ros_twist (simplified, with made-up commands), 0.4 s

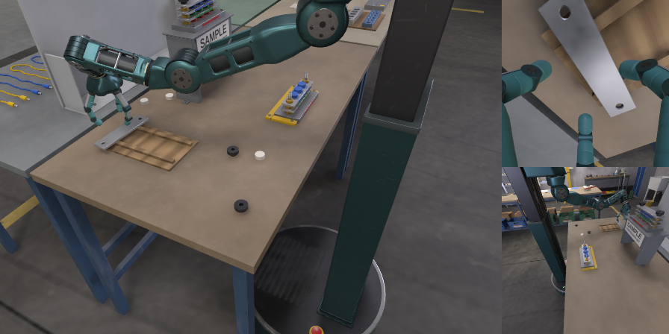R 648 140 869, 0 -1 -100, -44 90 -1, 80, tips 0 -48 152, 42 24 152, -42 24 152. Base. Camera -147 763 1442, 36 -67 -65, -89 -46 -2

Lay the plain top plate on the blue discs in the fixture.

twist: {linear: {x: -0.006, y: 0.008, z: -0.068}, angular: {x: 0.00, y: 0.00, z: 0.00}}
gripper: {position: 0.072}
thumb: {thumb_x: 0.000, thumb_y: 0.012, thumb_z: 0.000}
index: {index_x: -0.011, index_y: -0.005, index_z: 0.000}
middle: {middle_x: 0.011, middle_y: -0.005, middle_z: 0.000}
cmd_vel: {linear: {x: 0.000, y: 0.000}, angular: {z: 0.000}}
